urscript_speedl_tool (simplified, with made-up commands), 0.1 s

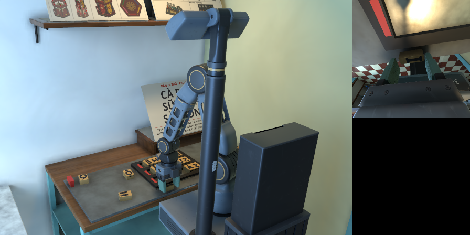R -2 750 1177, 5 100 -5, 80 0 60, 60. Base. Camera 790, 1 35 94, 100 -4 0

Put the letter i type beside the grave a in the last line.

speedl(in_tool([0.000, 0.000, 0.000, 0.00, 0.00, 0.00]), a=5)
rq_move(146)
set_base([0.000, 0.000, 0.00])
